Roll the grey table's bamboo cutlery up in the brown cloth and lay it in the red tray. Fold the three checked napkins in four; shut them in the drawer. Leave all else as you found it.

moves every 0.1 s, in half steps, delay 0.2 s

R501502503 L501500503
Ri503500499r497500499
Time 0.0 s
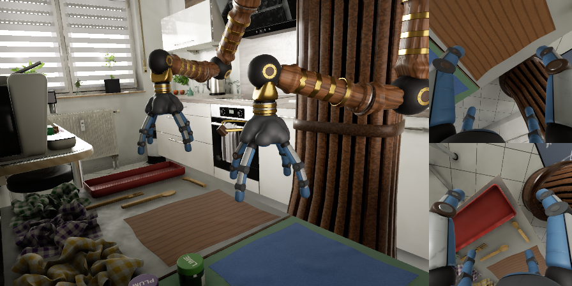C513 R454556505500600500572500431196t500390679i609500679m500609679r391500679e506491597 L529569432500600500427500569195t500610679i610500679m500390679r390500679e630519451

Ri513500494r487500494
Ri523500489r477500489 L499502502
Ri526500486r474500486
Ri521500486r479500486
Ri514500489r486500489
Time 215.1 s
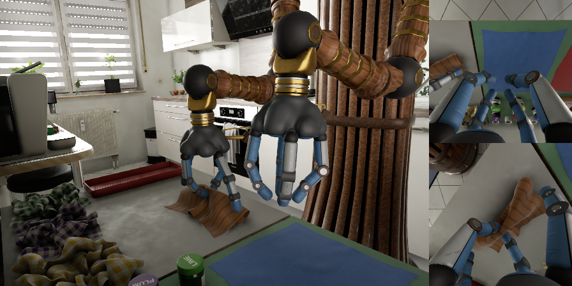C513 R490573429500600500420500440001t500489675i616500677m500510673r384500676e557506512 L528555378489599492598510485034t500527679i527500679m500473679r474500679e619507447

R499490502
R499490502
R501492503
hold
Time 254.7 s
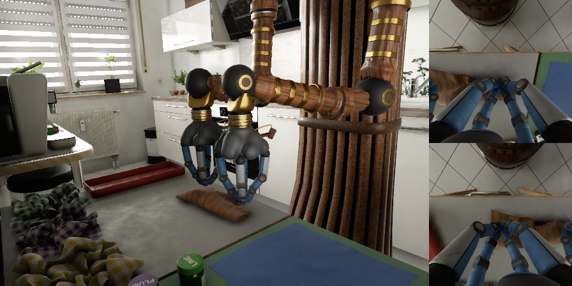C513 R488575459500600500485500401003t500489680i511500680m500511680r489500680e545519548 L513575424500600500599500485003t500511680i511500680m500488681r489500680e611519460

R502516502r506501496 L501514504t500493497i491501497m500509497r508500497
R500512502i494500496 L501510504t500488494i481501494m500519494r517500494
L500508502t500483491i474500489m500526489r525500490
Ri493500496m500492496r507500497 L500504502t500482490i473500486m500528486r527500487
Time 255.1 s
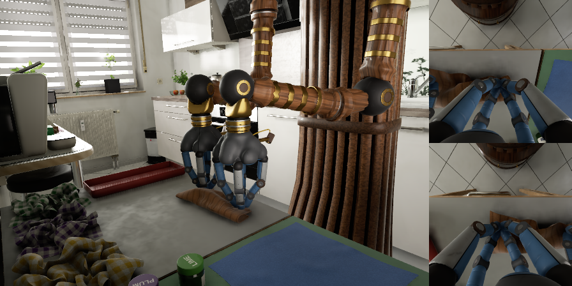C513 R488579458500600500485500401003t500489680i512500680m501511680r489500680e545519548 L512578423500600500599500485002t500511680i511500681m500489681r489500681e610519460

Rt500509495i487500493m500486492r513500493 Lt500481490i473500485
Rt500514492i480500488m500479487r520500488 Lm500527485r527499486
Rt500515491i479500487m500478486r521500487
Rt500514492i479500488 Li473499485m500528485r527499485
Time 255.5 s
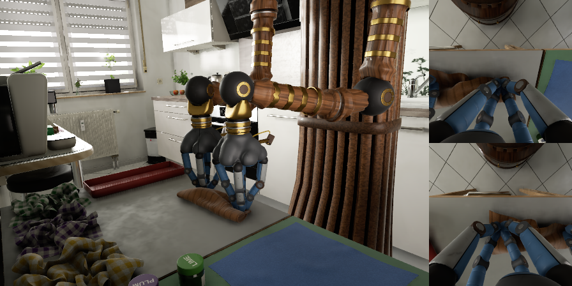C513 R488579458500600500485500401002t500489680i512500680m501511680r489500680e545519548 L512578423500600500599500485001t500511681i509501683m500491683r490501683e610519460

Rt500514492 Lt500480489
Rt500511494i484500491m499483490r516500491 Li472499484r527499485
Rt500504498i494500497m499493496r506499497
R502502502 L502502502
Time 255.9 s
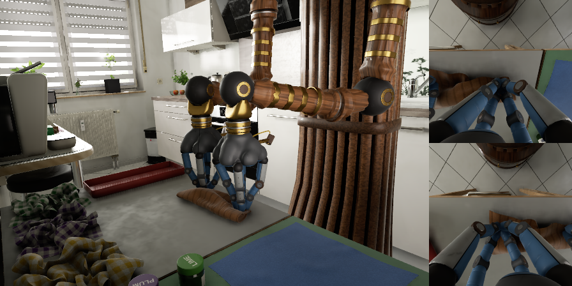C513 R488579458500600500485500401000t500490679i511500680m500510680r490500679e545519548 L512578423500600500599500485001t500511682i510501684m500491683r491501683e610519460

R502504502m500493496 L502504502
R501506504i494501496 L500506502
R501508504t500507496i490501495m500489494r510499495
R500506502t500512493i483500490m500482490r517499490 L502504502
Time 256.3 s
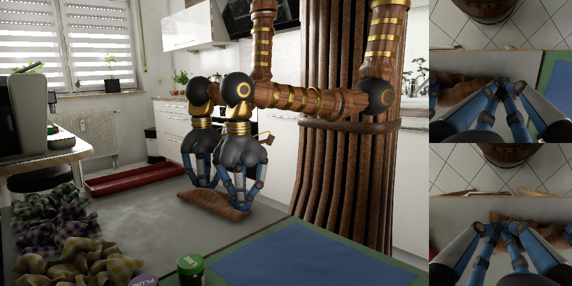C513 R488580458500600500485500401003t500489680i511500680m500511680r489500680e545519548 L512579423500600500599500485001t500511682i510501684m500491683r491501683e610519460

R500506502t500515491i479500487m500478486r521499487
L502504502
hold
Ri479500488
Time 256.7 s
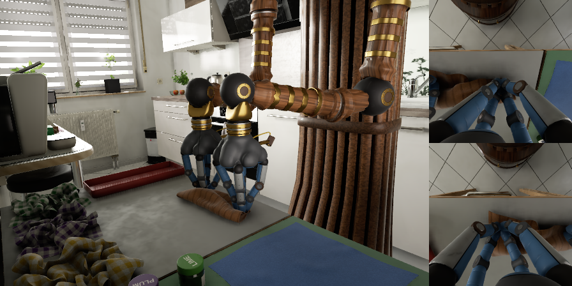C513 R488581458500600500485500401000t500490679i511500679m500510680r490500679e545519548 L512579423500600500599500485001t500511682i510501684m500491683r491501683e610519460

Rt500515492m500478488r521500488
hold
R503504505m500478487r521500487 L503502505
R509506508 L508502510
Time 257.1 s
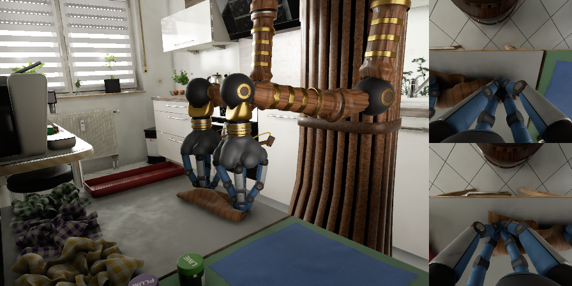C513 R488581458500600500485500401000t500490680i511500680m500510680r490500680e545519548 L512579423500600500599500485001t500511682i510501684m500491683r491501683e610519460

R512506511 L512504513
R514506513 L514502513
R512506513 L516502514
R512506511 L516504512
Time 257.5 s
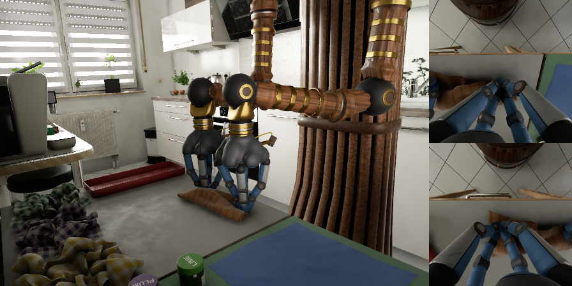C513 R489581459500600500485500401000t500490680i511499680m500509680r490500680e546519549 L514580425500600500599500485001t500511682i510501684m500491683r491501683e612519461

R514506511 L514504511
R514506511 L514506511
R514506511 L514506513
R512506511 L516504514
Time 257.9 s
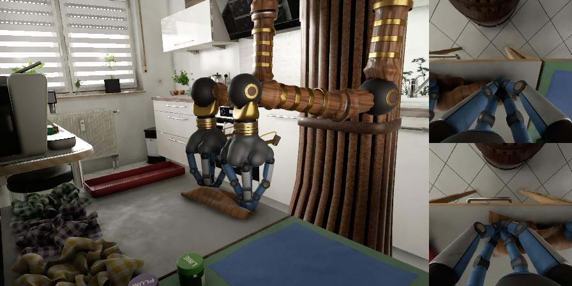C513 R491581461500600500485500401000t500490680i511499680m500509680r490500680e547520552 L517580427500600500599500485001t500511682i510501684m500491683r491501683e615520463

R512506511 L516504514
R514504513 L514504513
R514504513 L514504513
R512504511 L516506514
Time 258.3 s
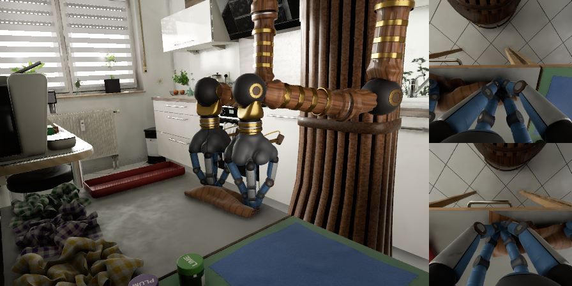C513 R494581463500600500485500401000t500490680i511499680m500509680r490500680e548520554 L520580429500600500599500485001t500511682i510501684m500491683r491501683e618520464

R512506511 L516506514
R512506511 L516506514
R512504511 L516506514
R512504511 L516506514
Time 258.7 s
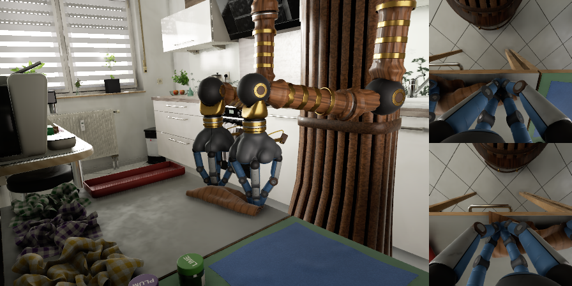C513 R496581465500600500485500401000t500490680i511499680m500509680r490500680e550520557 L523580431500600500599500485001t500511682i510501684m500491683r491501683e622520466

R512506511 L516508514
R512506511 L516508514
R510506508 L512508511
L507508508
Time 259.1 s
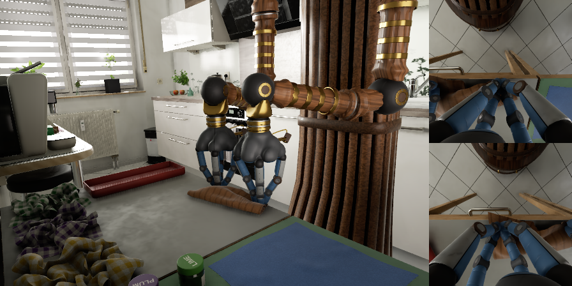C513 R499581467500600500485500401000t500490680i511499680m500509680r490500680e551520559 L526580433500600499599500485001t500511682i509501684m500491683r491501683e625520468

hold
hold
R501506504
R505504507 L503506505
R507504508
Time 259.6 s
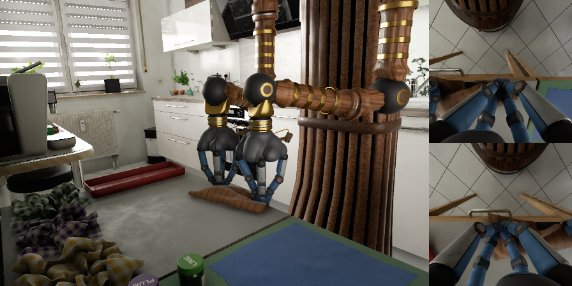C513 R499581467500600500485500401000t500490680i511499680m500509680r490500680e551520559 L526580434500600499599500485001t500511682i509501684m500491683r491501683e626520468

R507504508
R507506508
hold
R503504505
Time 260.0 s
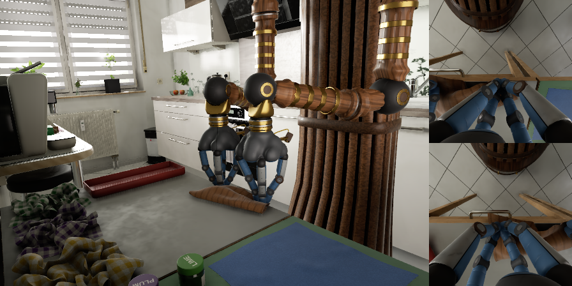C513 R500581468500600500485500401000t500490680i511499680m500509680r490500680e552520561 L527580434500600500599500485001t500511682i509501684m500491683r491501683e626520468

hold
hold
R502500502 L501502504
R503496503 L501498504
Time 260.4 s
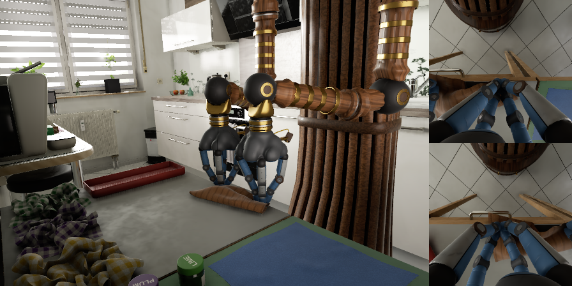C513 R501581468500600500485500401000t500490680i511499680m500509680r490500680e552520561 L527580434500600500599500485001t500511682i509501684m500491683r491501683e626520468

R502488502 L500490502
R502480502 L500482502
R502478502 L499478504t500480489
R502482502 L499480504
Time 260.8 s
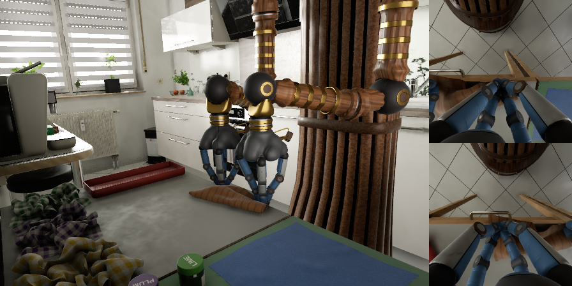C513 R501579468500600500485500401000t500490680i511499680m501509680r490500680e552520561 L527579434500600500599500485001t500511682i510501684m500491683r491501683e626520468

R502486502t500512493i482501490m499482489r518500490 L500486502
R502490502t500506497i492500496m499492496r508499496 L500490502
R500496502t500505497i493500496m499493496r507499496 Lt500495497i495499497m500505497r505499497
Rt500505497r507499496 Li496499495m500504495r504499495
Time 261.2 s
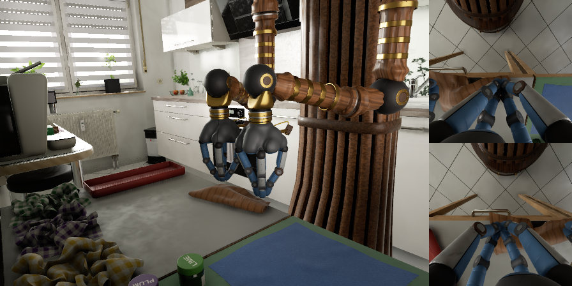C513 R501575468500600500485500401000t500490680i511499680m500509680r490500680e552520560 L527574434500600500599500485000t500511682i510501684m500491683r491501683e625520468

Li496500495
Ri493500496r507500496 Li494500495
Rt500505497m500493496 Lt500495497i493501496r507501496
Li493501496m501508496r507501496
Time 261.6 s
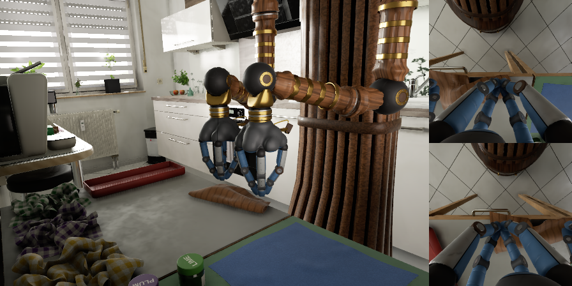C513 R501574468500600500485500401002t500489680i511500680m500511681r489500680e552520560 L527574434500600500599500485003t500510681i511499682m500488683r489499682e625520468

Lt500495497
Rt500505497r507499496 Li492501496m501509495r508501496
Ri494500496 Lm500509495r508501496
Ri494501496 Li492501495
Rm500493496r506500496 Lt500495497m500509495r508500495
hold
R501500504t500502497i496500497m500496496r503500497 L502500502t500498498i495501497m500506496r505500496
R505498505497500503500t500488500i511500500m500511499r489500500 L503498505497500503500t500512500i509500499m500492498r490500499
R507496508495500505500t500475501i530500502m500524500r470500502 L507496506494500507500t500527500i526500499m500475499r474500500
R508494510494500509500t500472501i533501500m500529501r468500500 L510494508494500509500t500530500i530500500m500471500r470500500
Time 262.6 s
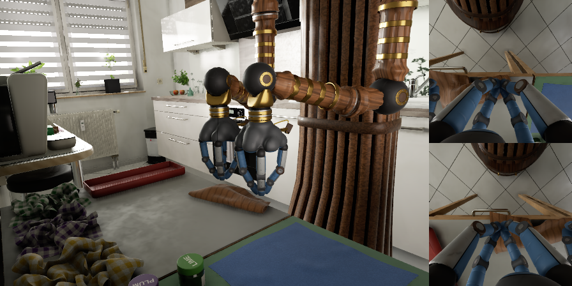C513 R501574468500600500485500401003t500489679i512500680m500511680r488500679e552520560 L527574434500600500599500485002t500510680i511499681m500488681r489499681e625520468

R510494512492500510500t500478499m500526500r476500499 L510492508492500510500t500520498i526500499m500474499r474500499
R513496515491500512500i511500499 L514494509491500512500t500511499m500486499r486500499
R513496515489500512500r496500500 L516494510491500512500
R514496513489500514500t500499500 L514494509489500512500i502501500m500498500r498501500
